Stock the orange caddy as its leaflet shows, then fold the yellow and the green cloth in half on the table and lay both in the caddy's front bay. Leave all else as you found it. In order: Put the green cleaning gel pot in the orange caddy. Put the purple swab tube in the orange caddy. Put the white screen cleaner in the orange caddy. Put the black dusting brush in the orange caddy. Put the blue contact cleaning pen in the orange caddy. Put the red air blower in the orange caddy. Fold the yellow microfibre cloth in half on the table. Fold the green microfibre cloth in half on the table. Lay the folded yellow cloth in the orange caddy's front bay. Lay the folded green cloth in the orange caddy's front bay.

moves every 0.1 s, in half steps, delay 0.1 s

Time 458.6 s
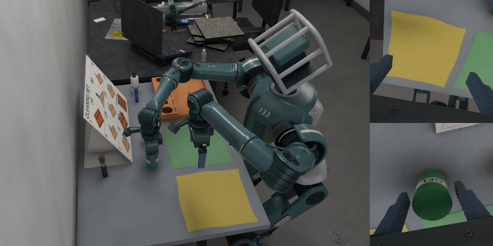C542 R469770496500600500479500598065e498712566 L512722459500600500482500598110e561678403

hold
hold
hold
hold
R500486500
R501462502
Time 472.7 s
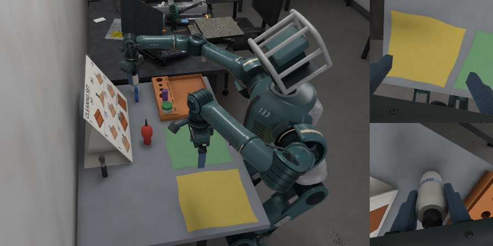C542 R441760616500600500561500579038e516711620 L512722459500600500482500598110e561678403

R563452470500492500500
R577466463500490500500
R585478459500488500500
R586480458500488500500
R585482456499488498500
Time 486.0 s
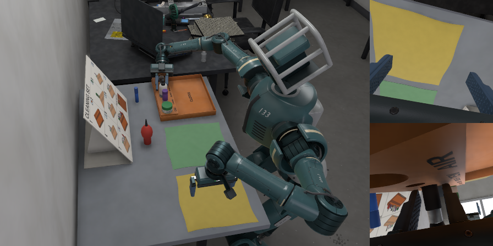C542 R472768607499549413600501500033e545723642 L523737433496598520402500481110e589697385

R502500504
R501478515
R499450530
R499422538502500499500
R496410536504498498500e493480499
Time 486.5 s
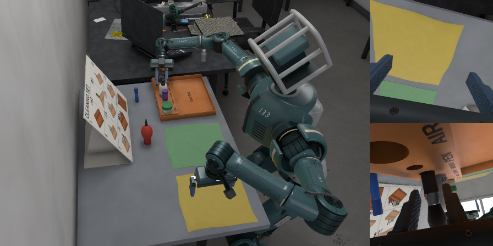C542 R473758613499550413600500499033e546722643 L523737433496598520402500481110e589697385

R489404519509498500500e486476494
R477412498516496501519e473474487 Le501498502
R458444474530490502500
R440476457545486504500
R432506451552484505500
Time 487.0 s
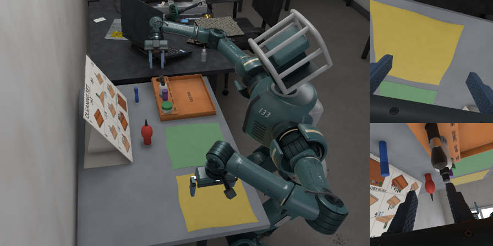C542 R464740610504568427600501507052e535714637 L523737433496598520402500481110e589696385

R432528454550484506500
R435550457548486507500
R442562462546488506500
R457558473533490503500
R471544483520494503500
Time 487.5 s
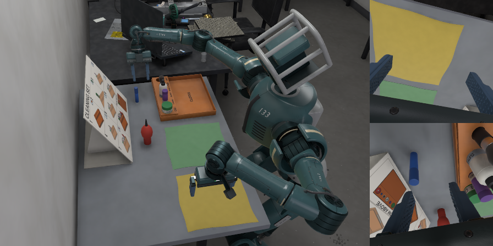C542 R448752599508592462598500519052e519711624 L523737433496598520402500481110e589696385

R487524493510498502500
hold
hold
R491524496500500500484
R484548490
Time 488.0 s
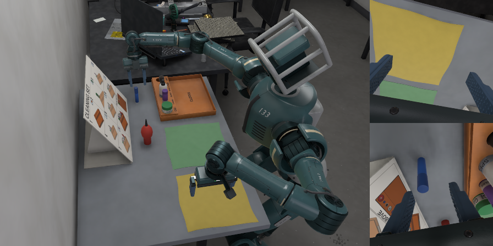C542 R446757598507594467598500520052e517712621 L523737433496598520402500481110e589696385

R487558489
R496550493
R500530496
hold
hold
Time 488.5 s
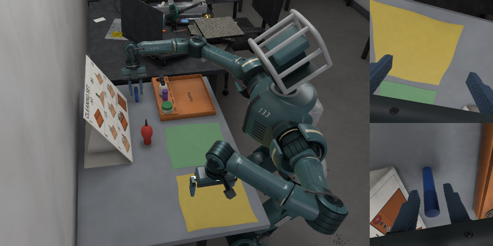C542 R444767596507594467598500520036e515716620 L523737433496598520402500481110e589696385

hold
R500500500498500501477
hold
hold
hold
hold
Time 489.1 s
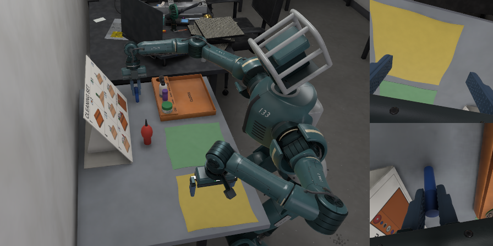C542 R444767596507594466598500520017e515716621 L523737433496598520402500481110e589696385

hold
R501484502
R501456502e499478498
R516436514e514468513
R541430533
R563438553500500500500
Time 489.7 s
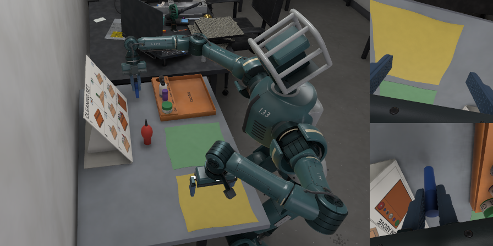C542 R447757599507594466598500520017e520711624 L522738433496598520402500481110e589696385

R577452562
R583474565
R584494567
R569516557
R541536533
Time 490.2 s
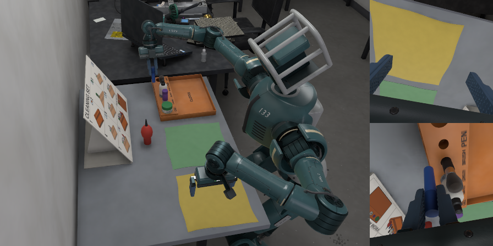C542 R468749616506594466598501520017e539713640 L523737433496598520402500481110e589696385

R518538513
hold
R500504500
hold
hold
R500508500
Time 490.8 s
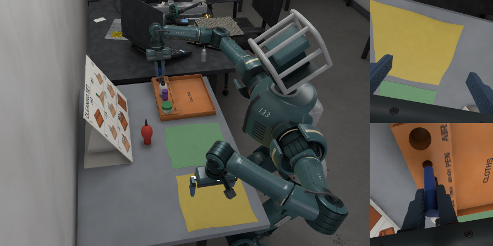C542 R471755619507594466598500520017e542715641 L523737433496598520402500481110e589696385

R500518500
R500522500
R500520500
R500524500
R500536500
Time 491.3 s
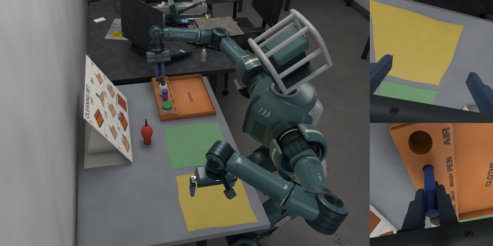C542 R471759619507594466598500520017e542716641 L523737433496598520402500481110e589696385

R500538500
R500532500
R500520500
hold
hold
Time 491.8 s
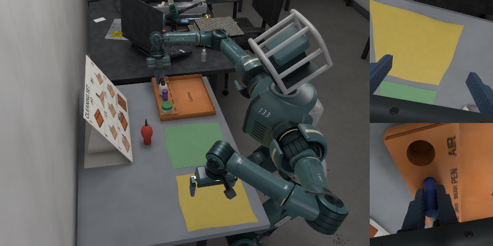C542 R471766619507594466598500520017e543717641 L523737433496598520402500481110e589696385

R500506500500500500510
hold
hold
hold
R500496500
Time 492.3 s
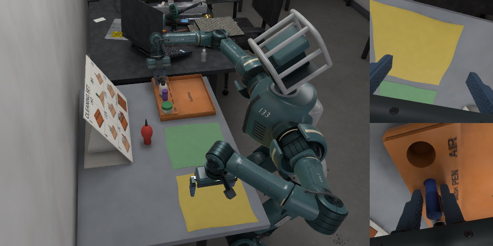C542 R471767619507594466598500520027e543718641 L523737433496598520402500481110e589696385

R500472504
R498442505
R495418494503498501500
R493408474e478472489
R492414446503498501500e475470486
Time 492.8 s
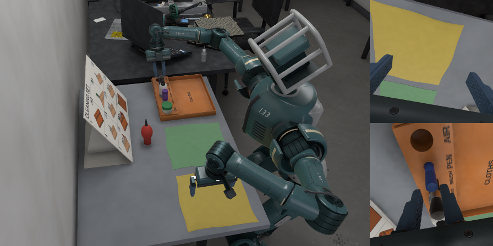C542 R470751617507594467598500521027e541714640 L522737433496598520402500481110e589696385

R492432423505496502517e473470482
R490456406505494502500e469480480
R490474397505494502500e466484477
R490492393505494502500e461482473
R492498392505494502500e459480467
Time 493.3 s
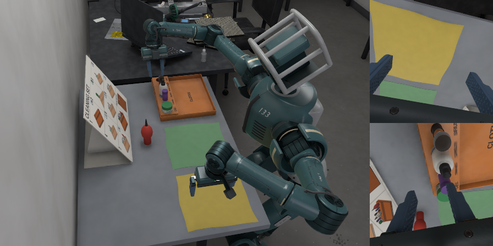C542 R468740592507596473597501526044e532708634 L523737433496598520402500481110e589696385

R491500390505494502500
R489500391504494503500
R490500393504494503500
R492502392505494502500
R491502390505494502500e449478436
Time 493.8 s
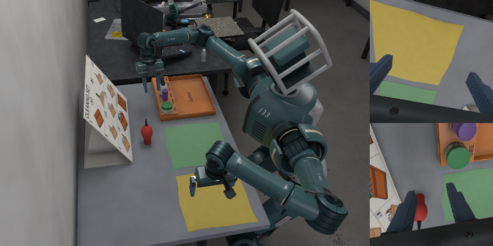C542 R466740562507597478595500531044e518703621 L523737433496598520402500481110e589696385

R489500391504494503500e453476430
R490502393504494503500e455480424
R491506399505494502500
R494506413
R495506437503496501500
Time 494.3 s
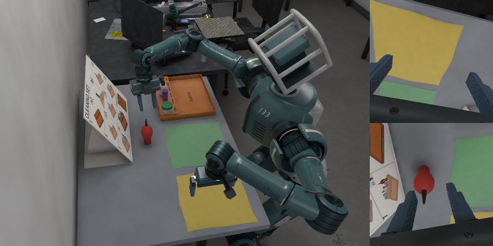C542 R464741534507598484593500536044e507698601 L522737433496598520402500481110e589696385

R497504468
hold
hold
hold
R496524493498500501484
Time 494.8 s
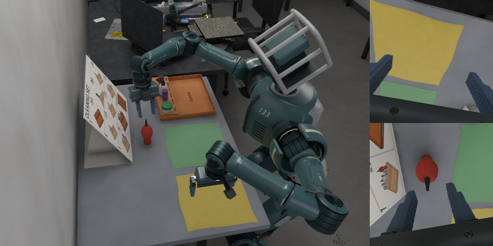C542 R463741530507599484593500537044e505698598 L523737433496598520402500481110e589696385

R492548488
R495556491
R499548494
R501530497
hold
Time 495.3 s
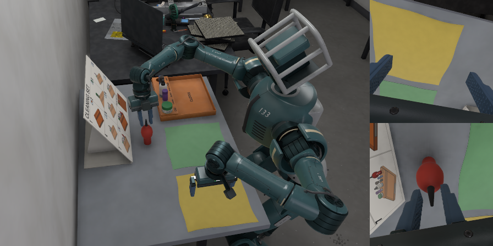C542 R462753527507598484593500537028e504704597 L523737433496598520402500481110e589696385

hold
hold
R500500500500500500479
hold
hold
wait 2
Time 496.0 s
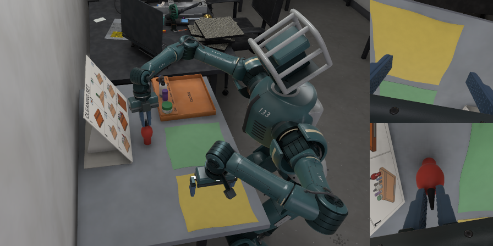C542 R462753528506598484593500537010e504704597 L523737433496598520402500481110e589696385

hold
R500484500
R498456501
R490434516
R480426544e514464509
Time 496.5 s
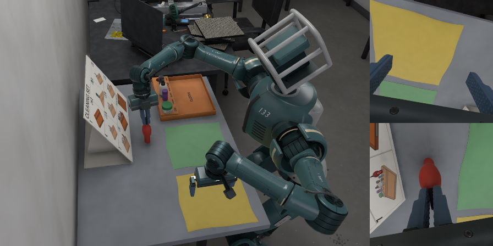C542 R462747528506598484593500537008e504701597 L523737433496598520402500481110e589696385

R471426566e514468513
R466432578
R469442584
R478450592502500499500
R486460599
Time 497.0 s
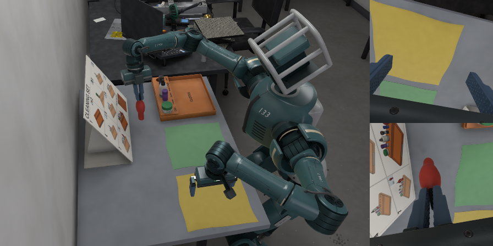C542 R454729547506598483593500537007e509695603 L522737433496598520402500481110e589696385

R495470604
R503478606
R510484607
R515490607e534502550
R517494608e536502549
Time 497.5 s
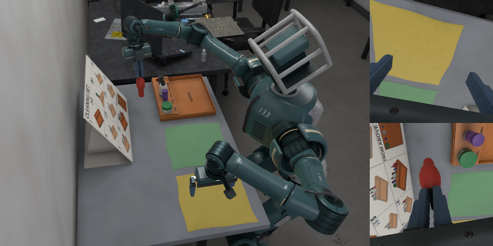C542 R455722576506598484593500538007e516695616 L523737433496598520402500481110e589696385

R521496606
R523500605
R523504607
R525506606
R526510603
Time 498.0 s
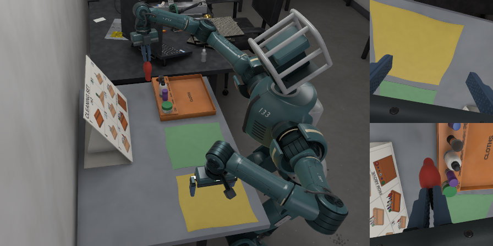C542 R460722606506599484593501538007e526699627 L523737433496598520402500481110e589696385

R527518601499500498500
R528540589
R530566568
R525576544
R514568522
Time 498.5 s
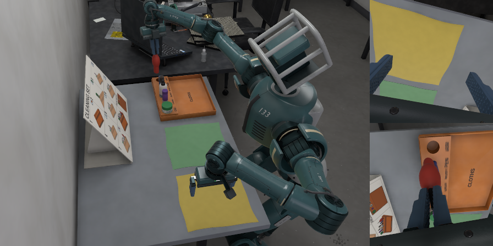C542 R468733629506598483593500537007e536707637 L523737433496598520402500481110e589696385

R505544506
R500518500
R499504498
hold
hold
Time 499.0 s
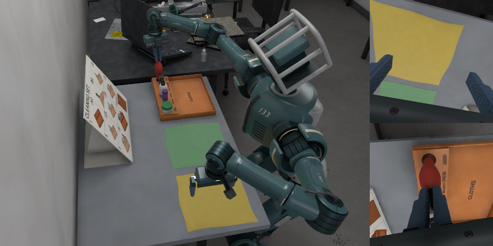C542 R469742631506598484593500538007e538709638 L523737433496598520402500481110e589696385

R499506503
R500514504
R500520504
R501520502
R500524500e504500503
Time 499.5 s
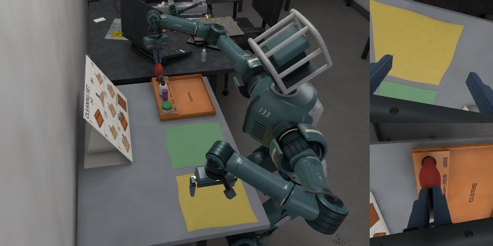C542 R469745632506598484593500537007e538710638 L523737433496598520402500481110e589696385

R500530500
R500534500
R502534499
R500520500
hold
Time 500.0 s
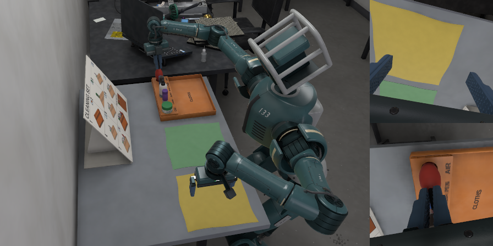C542 R469752631506598484593500537007e539712639 L523737433496598520402500481110e589696385

hold
hold
R500506500500500500512 L488520490500500500460
R500500500 L477542478500502500460
R498474501 L467562465500502500460
R499446498 L458572458500502500460e479526495
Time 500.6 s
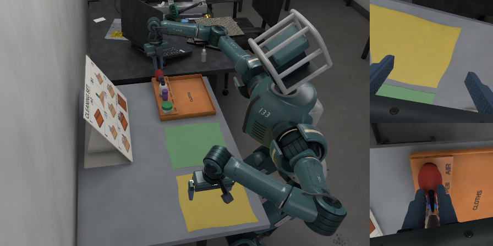C542 R469752632507598483593500537019e539711639 L519743430496598520402500482097e587699384

R503438471502502499500 L455578456500502500460e478524496
R507444440502504499500 L458574458500502500467e475520499
R515464416500504500500 L467560465e478516500
R519488401498504501531 L476544474e485508501
R520498395498504501500 L486522487499502503500
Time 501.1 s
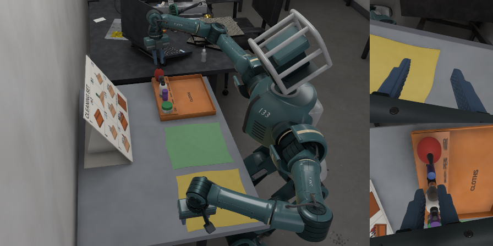C542 R471739617506599484594500535021e539708639 L509762419497598521401501484052e581703384

R519498393500504500500
R519498392500504500500 L500500500
R519500392497504499500e482484487
R519502393497504499500e477480482
R519504393498504501500e474482480
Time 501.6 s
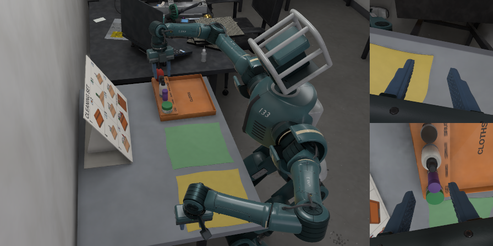C542 R477739588506598483595500531050e534705635 L508764418497598521401500484050e581703384

R519506393498504501500e466484473
R519508393497504499500e464482469
R519512393497504499500e461480464
R519514393498504501500e458480458
R519516393498504501500e454482449
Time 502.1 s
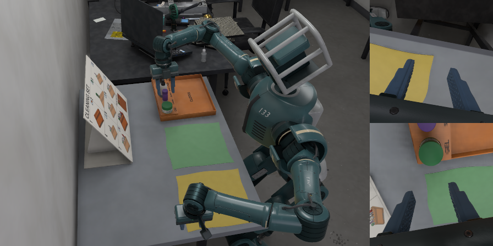C542 R482741559505598483596500528050e524700626 L508764418497598521401500484050e581703384

R518518394497504499500e455482447
R518520394497504499500e456482440
R519520393498504501500e455486433
R520522395498504501500e457486430
R519522396e460486422
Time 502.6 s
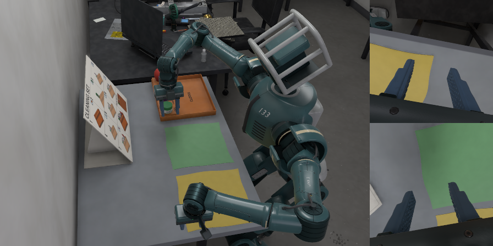C542 R488747530505598482597500524050e511695608 L508764418497598521401500484050e581703384

R518526399498504501500e463492420
R517528397498504501500e468496415
R519528396497504499500
R520528398497504499500
R518528399498504501500
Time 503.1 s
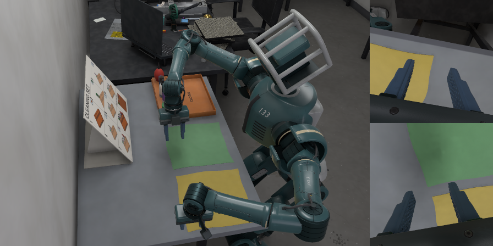C542 R493754502505598481598499520050e503694584 L508764418497598521401500484050e581704384

R518532399498504501500
R518532399498504501500
R517530401498504501500e501510405
R513524419
R509518444498502501500
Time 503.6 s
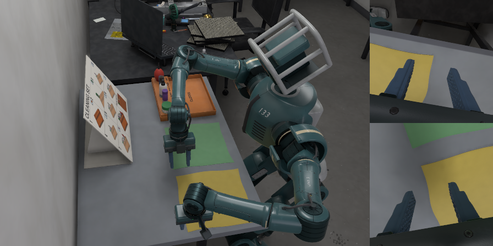C542 R499762475504598481599500517050e501698558 L508764418497598521401500484050e581703384

R504510469
hold
hold
hold
hold
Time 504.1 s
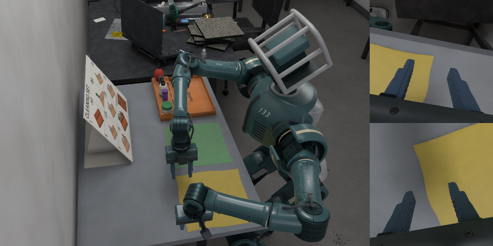C542 R500764469503598480599500516050e502699555 L508764418497598521401500484050e581703384

B499499500
B491496501
B478491502
B464486503
B455483503
B453482503
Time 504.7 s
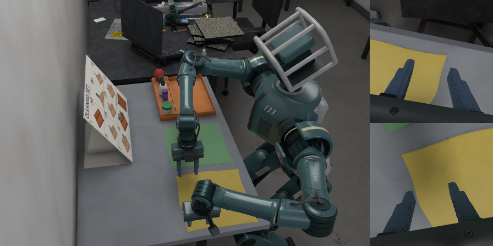C542 R510764475504598480599500517050e514699562 L519764424497598521401500484050e594703392

B458483503
B468487503
B483494501
hold
hold
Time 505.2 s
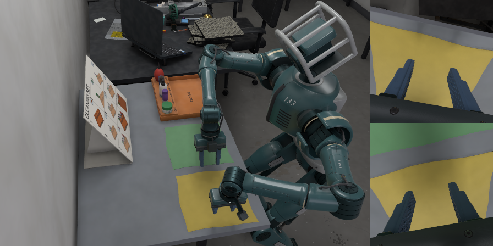C542 R526764484503598480598500517050e527699570 L535764433496598520401500483050e609703400

hold
hold
hold
hold
R500520500 L501520502500498500500
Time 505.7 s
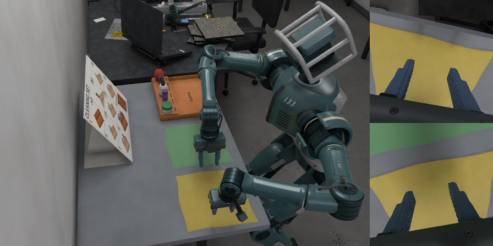C542 R525764484504598480598500517050e527699569 L534764433496598521401500483050e608703400

R500542500500498500500 L503542505e500522496
R500558500500496500500 L503558505500498500500e495528496
R499560498 L502562504500496500500
R502550499 L501550502
R500534500 L500534500
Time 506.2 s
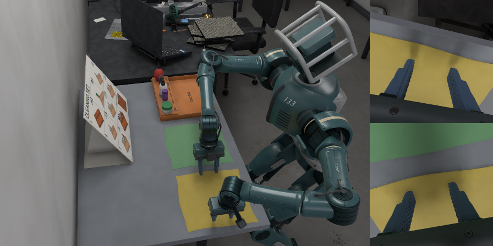C542 R525778484504598480598500519050e525706568 L535778434496598521402500480050e607709399

R500516500 L500516500
hold
hold
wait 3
L497500499
hold
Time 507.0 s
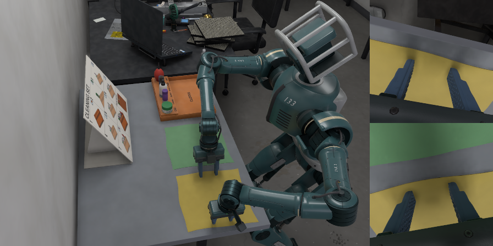C542 R525779483503598480598501519050e525706568 L535779434496598520402500480050e607709399

L497502499
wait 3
L499504498
L499506498
L499506498
hold
hold
R498508501499500498490 L497506499500500500490
R497506499499500498490 L497506499500500500490
